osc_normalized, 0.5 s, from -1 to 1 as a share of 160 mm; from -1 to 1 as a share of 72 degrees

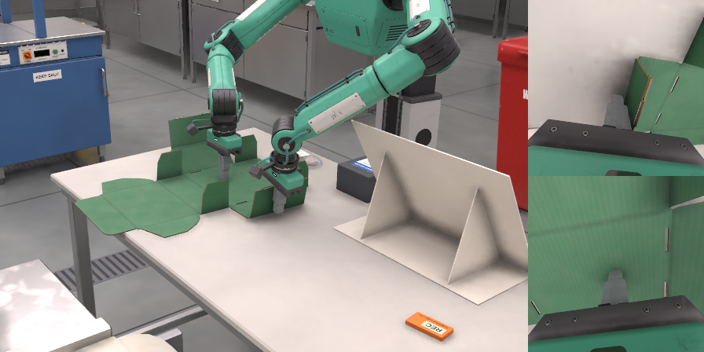R 557 62 15, 1 -1 -100, 11 -99 1, 0. L 541 346 27, -3 -22 -97, 10 -97 22, 0. Base. Camera 1315 1728 759, -43 -82 -38, -88 47 1

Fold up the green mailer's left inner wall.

[0.000, 0.000, 0.000, 0.000, 0.000, 0.000, 1.00, 0.010, -0.110, -0.006, 0.028, 0.002, 0.002, 1.00, 0.000, 0.000, 0.000]
